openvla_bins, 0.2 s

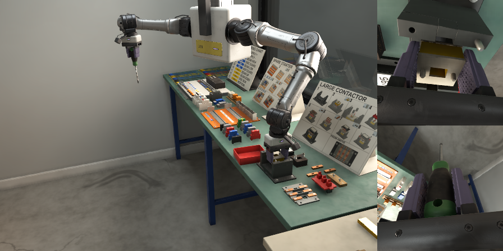R -298 -382 1810, 7 91 40, -92 -10 37, 31. L 359 129 1358, 7 91 41, -96 17 -22, 52. Base. Camera 763, -7 -91 -40

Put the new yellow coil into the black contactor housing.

128 128 128 128 128 128 0 129 132 130 128 128 128 113 128 128 128
